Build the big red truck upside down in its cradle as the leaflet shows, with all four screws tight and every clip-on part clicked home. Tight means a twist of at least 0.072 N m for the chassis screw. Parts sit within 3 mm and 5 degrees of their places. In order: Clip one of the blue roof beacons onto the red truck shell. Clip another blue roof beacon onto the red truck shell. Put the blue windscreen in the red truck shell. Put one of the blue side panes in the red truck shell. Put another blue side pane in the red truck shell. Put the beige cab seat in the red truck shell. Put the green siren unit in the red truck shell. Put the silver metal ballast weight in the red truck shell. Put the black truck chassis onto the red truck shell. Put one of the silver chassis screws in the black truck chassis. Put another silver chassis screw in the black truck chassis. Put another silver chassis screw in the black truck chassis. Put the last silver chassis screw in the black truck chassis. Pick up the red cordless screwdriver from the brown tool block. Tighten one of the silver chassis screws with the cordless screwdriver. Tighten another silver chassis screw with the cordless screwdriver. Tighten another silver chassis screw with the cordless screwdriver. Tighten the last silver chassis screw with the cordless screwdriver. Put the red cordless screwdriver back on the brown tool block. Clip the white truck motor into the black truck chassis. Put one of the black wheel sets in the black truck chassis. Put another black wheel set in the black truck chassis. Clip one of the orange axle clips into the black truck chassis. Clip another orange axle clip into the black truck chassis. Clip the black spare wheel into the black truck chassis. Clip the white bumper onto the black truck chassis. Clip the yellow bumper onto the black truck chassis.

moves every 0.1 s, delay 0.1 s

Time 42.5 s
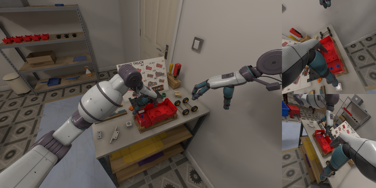C541 R583596350500600501412500548119t521486652i530630654m506630654e666564247 L507624361485599492415483451086t521514652i522370653m508446593e408617300

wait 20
R506517488499496500500 L484501500503501501500t500493501i499509502
R512533475499492500500 L467503500506502502500t500489501i499513502
R515542469500490501500 L450505500509503502500t500487501i500515501
R514542470500491501500 L441506499511504502500t500489500i500512500
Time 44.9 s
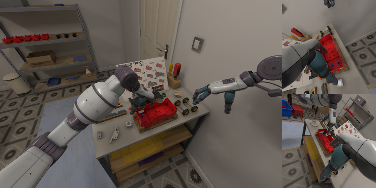C541 R586605343500600500409500541119t521486652i530630654m506630654e669560237 L498625361483599498414484451072t521505653i521381655m508446593e397616294

R512545475500492500500 L435508500513504502500t500489500i500510500
R509544481499493499500 L435510501512504502500t500489500i500510500
R506529489 L436511502512504502500t500489500i500511500
R502511496500499500500 L437512502512504502500t500489500i500511500
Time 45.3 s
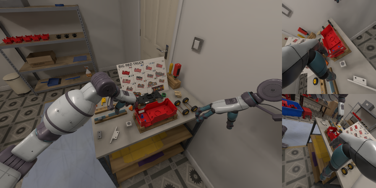C541 R591623334500600500405500530119t521486652i530630654m506630654e671558231 L472629362481597516412490454051t521492653i521394654m508446593e373613277

R500501499500500500500 L437514501512504502500t500489500i500511500
L438516500512503502500t500489500i501511500
L446517500510503501500t500490500i501506500
L456517501509503501500t500491500i500505500
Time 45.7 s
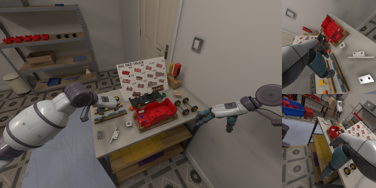C541 R591624333499600500405499530119t521486652i530630654m506630654e671558231 L446634363480592534410496458032t521479653i522408655m508446593e354605255

L468516501507502501500t500502500i500501500
L479514501504501501500t500499500i500506500m500500499
L488512500502501501500t500501500i500501500m500500501
L493511500t500495500i500502500m500500501
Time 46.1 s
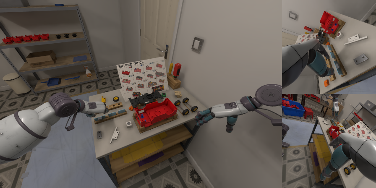C541 R591624333500600500405500530119t521486652i530630654m506630654e671558231 L433640364480589542408499460026t521476653i522412655m508446592e348601246

L496510500501500500500t500498500i500502500m500500501
L498507501t501495499i501506499m500500498
L499505500t500498500i500501500m500499500
L500503500t500497500i500502500m500500499
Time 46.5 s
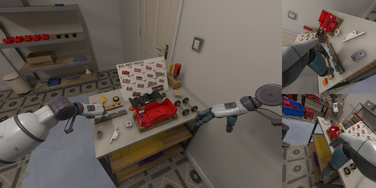C541 R591624333500600500405500530119t521486652i530630654m506630654e671558231 L432644364480588543408499460020t522471653i523415654m508446592e348601245

L501502500t499500501i499497501m500500501
hold
Lt500501500
hold
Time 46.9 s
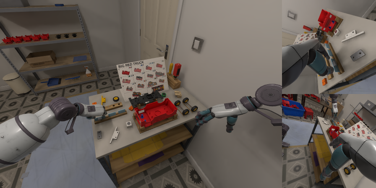C541 R591624333500600500405500530119t521486652i530630654m506630654e671558231 L432645364480588543408499460021t521471653i522413655m508446593e348601245

hold
L499508499501500500500
L499516498502500500500
L499518498
L499513499
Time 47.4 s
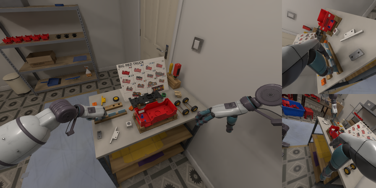C541 R591624333500600500405500530119t521486652i530630654m506630654e671558231 L432649363480588544408500460021t521471653i522413655m508446593e348603243

L500511500
L500509500
hold
L500501500
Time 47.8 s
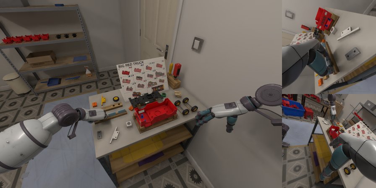C541 R591624333500600500405500530119t521486652i530630654m506630654e671558231 L431653363480587544408500460021t521471653i522413655m508446593e348604242

hold
hold
Lt500496500i501505500
Lt500495500i501507500
Lt500495500i501507500
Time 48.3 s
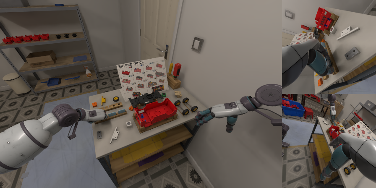C541 R591624333500600500405500530119t521486652i530630654m506630654e671558231 L431653363480587544408500460017t522468653i523416655m508446593e349604242

Lt500496500i501507500
Lt500496500i501507500
Lt500496500i501507500
Lt500501500i500502499
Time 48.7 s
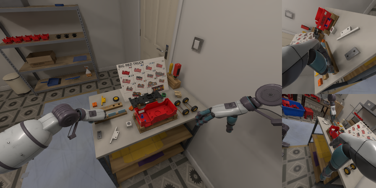C541 R591624333500600500405500530119t521486652i530630654m506630654e671558231 L432653363480587545408500460010t522465653i524423656m508446593e349604242

Lt500495499i501506498m500500499
Lt500490497i501511496m500500496
Lt501485496i502514496
Lm500500496
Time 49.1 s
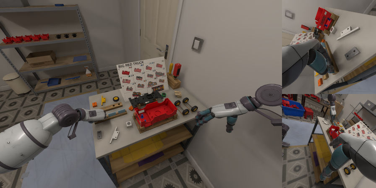C541 R591624333500600500405500530119t521486652i530630654m506630654e671558231 L431653363480587544408500460008t521464653i524424655m508446590e349604242

Li502514496m500500496
Lm500500496
Lm500500496
Lm500500496
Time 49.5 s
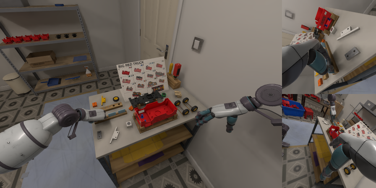C541 R591624333500600500405500530119t521486652i530630654m506630654e671558231 L431653363480587544408500460008t521464653i524425655m509445585e349604242

L500495500
L500487500m500500496
L501476500500499500500
L503469500500498500500
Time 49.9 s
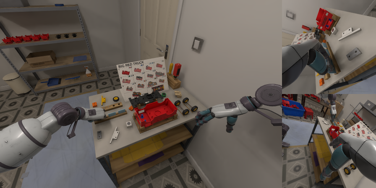C541 R591624333500600500405500530119t521486652i530630654m506630654e671558231 L432648363480587545408500460008t521464653i524425655m509445581e348602243

L514466500500492500500m500499498
L530466502499482501500
L545469502499473500500e544541541
L553471504500467500500e550532558
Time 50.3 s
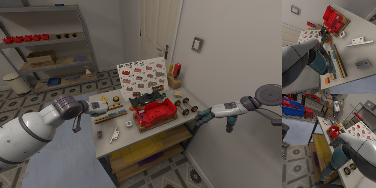C541 R592624333500600500405500530119t521486652i530630654m506630654e671558231 L442634364471588538420499440008t521464653i524425655m509444579e357611253

L556475504500465500500e553517571
L557477505500465500500e558504579
L557480504500465500500e563495580
L557482504500465500500e567486579
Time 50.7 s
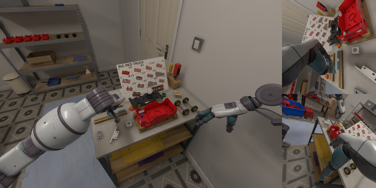C541 R591624333500600499405500530119t521486652i530630654m506630654e671558231 L464625364457588519458499409008t521464653i524425655m509444579e380614283

L547486503500471500500e558483563
L530492502500482501500e539487539
R500499500 L517496501500490501500e521488523
L514497500500494500500e506469526
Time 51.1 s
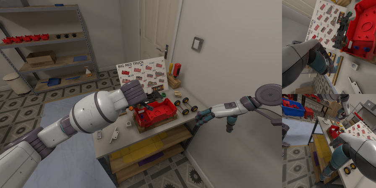C541 R591624333500600499405500530119t521486652i530630654m506630654e670558231 L478621365453588505487499401008t521464653i524425655m509444579e396608301

L513496500500494499500e495444534
L510498501500493500500e493438534
L509499501499493500500e500449527
L509499501499493499500e506459522
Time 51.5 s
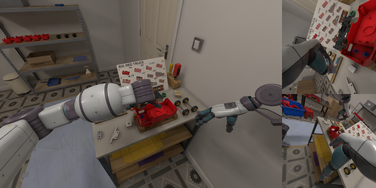C541 R592624333500600499405500530119t521486652i530630654m506630654e670558231 L482621365452587502497500400008t521464653i524425655m509444579e396587315

L511497501499493498500e509463520
L510498501499493499500e511465519
L514497502499491499500e519457522
L523498502499486499500e533445527
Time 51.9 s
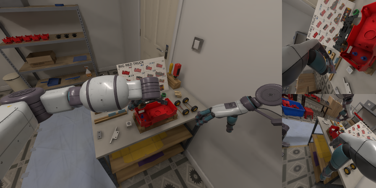C541 R592624333500600499405500530119t521486652i530630654m506630654e671558231 L487620365453588496508499400008t521464653i524425655m509444579e401570323

L530498503500481499500e545441528
L531500502500481500500t503486497e549452523
L527506502500483500500e543471515
L519511501500487499500e532485509
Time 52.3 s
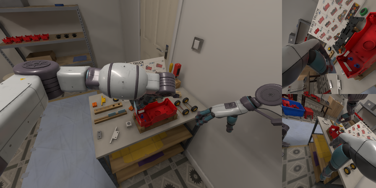C541 R591624333500600499405500530119t521486652i530630654m506630654e670558231 L498621365455588484534500406008t522464653i524425655m509444579e419551333

L509513501e518492504
L502513500e507495502
L500510500e503494501
L500508499e503494501
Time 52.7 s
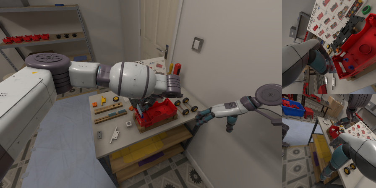C541 R592624333500600499405500530119t521486652i530630654m506630654e671558231 L501626365457588481539500408008t522463653i524425655m509444579e425548334

L501504500500500500500e503491501
L501503500e503492501
Le501495500
hold
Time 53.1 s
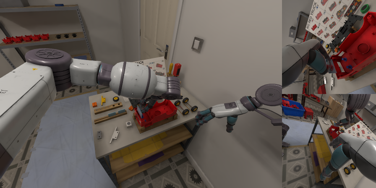C541 R592624333500600500405500530119t521486652i530630654m506630654e670558231 L501628366457588481539500408008t522463653i524425655m509444579e426545335

hold
hold
hold
L498502499500499498500e497497500
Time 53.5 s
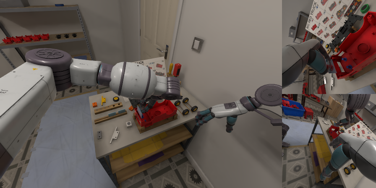C541 R592624333500600500405500530119t521486652i530630654m506630654e671558231 L501628366457588481539500408008t522463653i524425655m509444579e426545335

L496505498501499497500e495494500
L495508498501500497500e495493499
L496508499501500498500e497493499
L499508500e501492500
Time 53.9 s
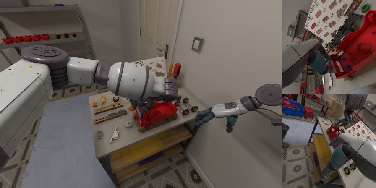C541 R592624333500600500405500530119t521486652i530630654m506630654e671558231 L500630365460590482540499408008t522463653i524425655m509444579e424543334

L500509499e504493501
L500506500e504491501
L499504500e503491501
Le503495501
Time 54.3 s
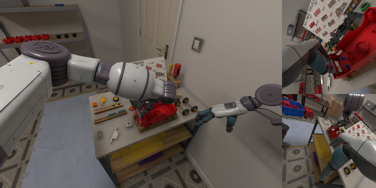C541 R592624333500600500405500530119t521486652i530630654m506630654e670558231 L499633365460590482540499408008t522463653i524425655m509444579e426539335

hold
hold
hold
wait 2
Le502492500
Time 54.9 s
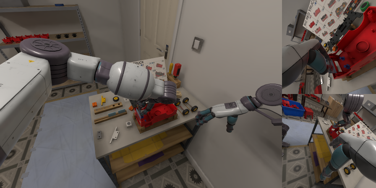C541 R592624333500600500405500530119t521486652i530630654m506630654e671558231 L500633365460590482540499408008t522463653i524425655m509444579e426539335

L499500500501500500500e504487500
Le505486500
L499501499
L499501500
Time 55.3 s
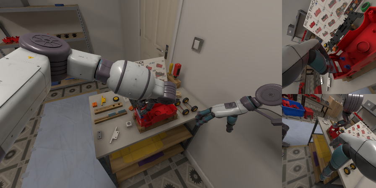C541 R592624333500600500405500530119t521486652i530630654m506630654e671558231 L499633365460590483540500408008t522463653i524425655m509444579e428534335

L498503500
L499504500
L500505500e501500500
L500506500e501501500
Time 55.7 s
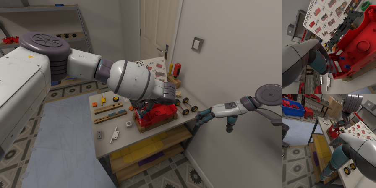C541 R592624333500600500405500530119t521486652i530630654m506630654e671558231 L499635365460590483540500408008t522463653i524425655m509444579e428535335

L500506500e500502500
L500507500e501504501
L500506500e502503501
L500506500
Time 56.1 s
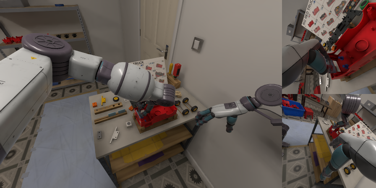C541 R592624333500600500405500530119t521486652i530630654m506630654e671558231 L499637365460590483540500408008t522463653i524425655m509444579e429536335

L500504500
L500506500
L500506500
L500506500
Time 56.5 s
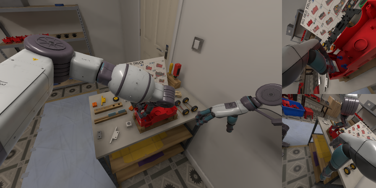C541 R592624333500600500405500530119t521486652i530630654m506630654e671558231 L499639365460590483540500408008t522463653i524425655m509444579e429538335

L500506500t501486496
L500506500
L500506500
L500506500
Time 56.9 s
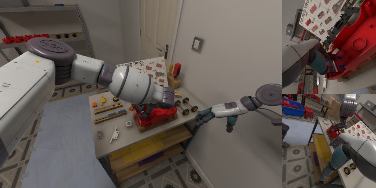C541 R592624333500600500405500530119t521486652i530630654m506630654e671558231 L499642365460590483540500408008t522463653i524425655m509444579e430539335

L500506500
L500506500
L500505500
hold
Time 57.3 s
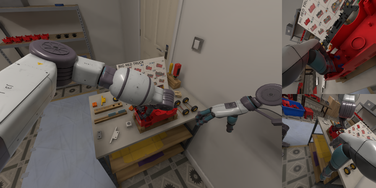C541 R592624333500600500405500530119t521486652i530630654m506630654e671558231 L499644365460590483540500408008t522463653i524425655m509444579e430541335

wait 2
Lt501493498i501507498
Lt500499500i500501500
Lt500501500i500499500
hold
Lt500501500i500499500
Li500499500
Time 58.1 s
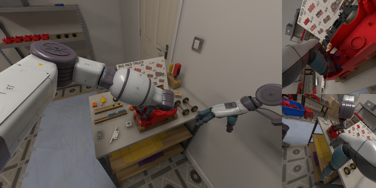C541 R592624333500600500405500530119t521486652i530630654m506630654e671558231 L499645365460590483540500408011t521465653i524423655m509444579e430541335

Lt500504500i499496500
Lt500505500
Lt500503500m500500501
Lt501500500i500497500m500500502
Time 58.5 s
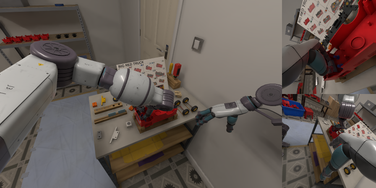C541 R592624333500600500405500530119t521486652i530630654m506630654e671558231 L499645365460590483540500408017t522469653i523418655m509444579e430541335

Lt500499500
Lm500500502
Lt500499500m500501508
Lt500499500
Lm500500504
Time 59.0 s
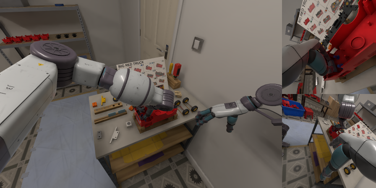C541 R592624333500600500405500530119t521486652i530630654m506630654e671558231 L499645365460590483540500408016t522468653i523417655m509445586e430541335

Lm500500503
Lm500500503
L500492500m500501504
L500479500m500500503e497485499
L500468500m500500502e494478498
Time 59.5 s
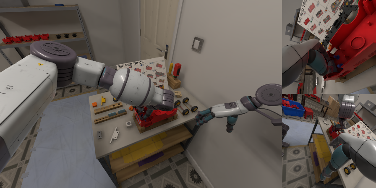C541 R592624333500600500405500530119t521486652i530630654m506630654e671558231 L499642365460590483540500408016t522467653i523417655m509446591e429539335

L500465499e494477498
L500466499m500500501e494479498
L500466500e495479498
L500473501
